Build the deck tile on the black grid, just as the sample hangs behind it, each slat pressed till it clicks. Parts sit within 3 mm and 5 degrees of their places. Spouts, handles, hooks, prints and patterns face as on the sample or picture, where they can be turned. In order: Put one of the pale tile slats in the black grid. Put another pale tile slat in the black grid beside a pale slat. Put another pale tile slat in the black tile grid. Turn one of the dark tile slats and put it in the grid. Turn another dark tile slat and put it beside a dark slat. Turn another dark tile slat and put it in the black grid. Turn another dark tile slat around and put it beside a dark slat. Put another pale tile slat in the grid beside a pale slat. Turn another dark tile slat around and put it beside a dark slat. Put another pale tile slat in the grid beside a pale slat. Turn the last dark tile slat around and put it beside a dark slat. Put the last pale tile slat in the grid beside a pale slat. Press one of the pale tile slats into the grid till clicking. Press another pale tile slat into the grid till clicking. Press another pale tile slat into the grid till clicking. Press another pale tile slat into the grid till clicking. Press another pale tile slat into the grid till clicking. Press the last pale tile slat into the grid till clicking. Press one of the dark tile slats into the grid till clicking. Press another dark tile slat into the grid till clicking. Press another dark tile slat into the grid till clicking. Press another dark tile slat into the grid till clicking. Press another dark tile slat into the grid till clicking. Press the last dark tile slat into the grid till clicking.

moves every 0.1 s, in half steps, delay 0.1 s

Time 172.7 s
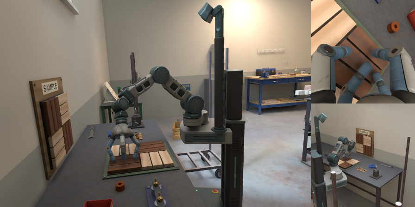C511 R457608471508587451401500484079t500451658i541500658m500549658r513500636e505516530

R500526500
R501528502
R501532502m500501501
R500532500t500498501
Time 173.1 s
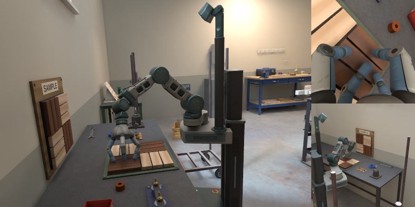C511 R457609471508586450401499484079t500452657i541500658m500550657r513500636e504517530

R500528500
R500510500t500497502m500501501
R502492496t500497503
R506486476
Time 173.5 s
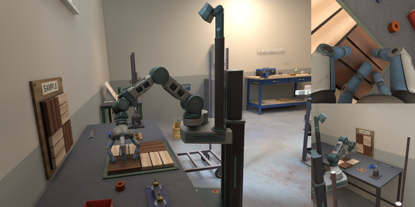C511 R457609471508586450401500484079t500451657i541500658m500549657r513500636e504517531

R511486454t500501499
R510496444m500500499
R508508445
R505518466e502520477
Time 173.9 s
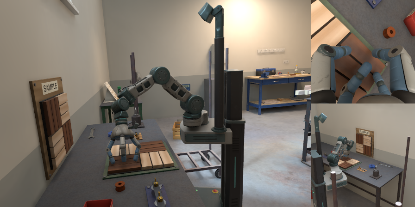C511 R459607464508587451401500484081t500450658i541500658m500550658r513500636e505517527

R502526487
R500528500
R500534500t500501500m500500501
R500534500t500500501m500499502
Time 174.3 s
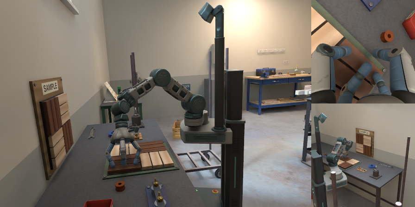C511 R459609459508586450401500484080t500451657i541500658m500550657r513500636e505520524

R500530500t500501502m500499503
R500512500m500498503
R502494499t500502503m500499503
R502492499m500500502
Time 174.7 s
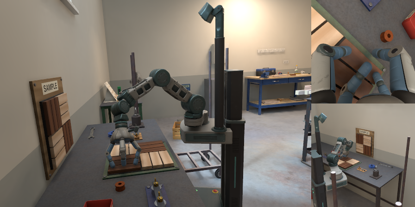C511 R459609459508586450401500484080t500450658i541500658m500549658r513500636e504520524

R503492500t500500499m500501498
R500496503
Rt500499498
R500498500t500503499i505500500m500497499r481500512
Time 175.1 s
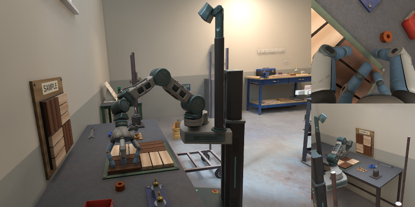C511 R459608459508587451401500484079t500451658i541500658m500549658r513500636e505519524

R500484500t500491500i517500500m500509500r435500522
R501466502t500478500i528500500m500521500r425500520
R506444510t500467500i535500500m500533500r428500510
R517428520t500465499i538500499m500537499r443500500
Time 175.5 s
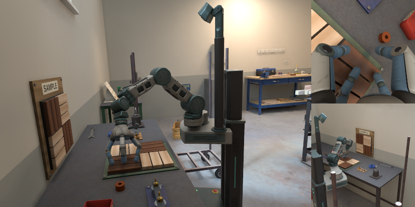C511 R459605459508587451401500484095t500442658i556500658m500556658r464500657e506518525

R526420530t500476499i527500499m500527499r464500498
R534422539
R539426546
R543428550m500501500
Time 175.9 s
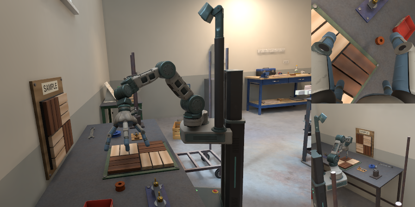C511 R464589465507587451401499484160t500407657i592500658m500593657r408500658e514509530

R542434549
R538442544
R530456535
R521470524
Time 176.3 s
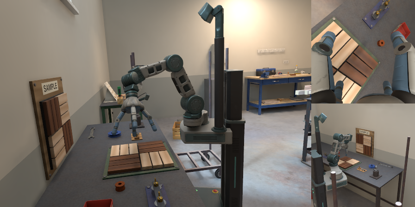C511 R473574475507587450401499485160t500406657i594500657m500594657r407500657e526501537

R510486512
hold
hold
hold
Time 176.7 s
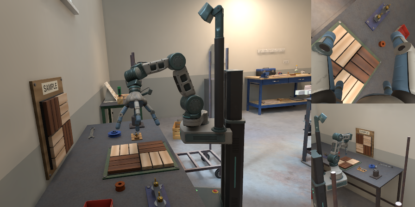C511 R476570478508587451401500484160t500406657i594500657m500594657r406500657e529500539

hold
hold
hold
hold
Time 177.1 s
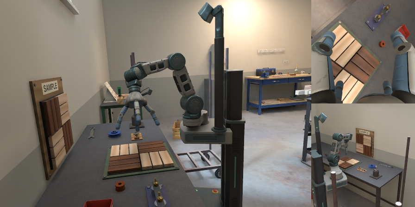C511 R476571478508587451401500484160t500406657i594500657m500594657r407500657e528500539

hold
hold
hold
hold
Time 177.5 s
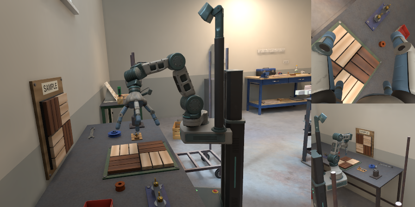C511 R476571478508587451401500484160t500406657i594500657m500594657r407500657e528500539

done
